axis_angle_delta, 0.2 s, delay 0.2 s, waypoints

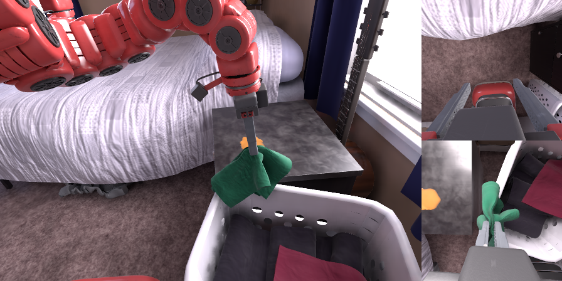R 241 -511 734, 0 -14 -99, -100 6 -1, 9. L 593 -25 833, 0 0 -100, 0 -100 0, 80. Camera -162 -440 1040, 82 4 -57, -2 -100 -10

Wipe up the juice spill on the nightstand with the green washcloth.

right position: 6.2 -3.1 0.9; rotation: -0.54 0.02 0.84 11.9; gripper: 0.5
left position: 0.1 0.0 0.0; rotation: -0.57 -0.82 -0.08 0.1
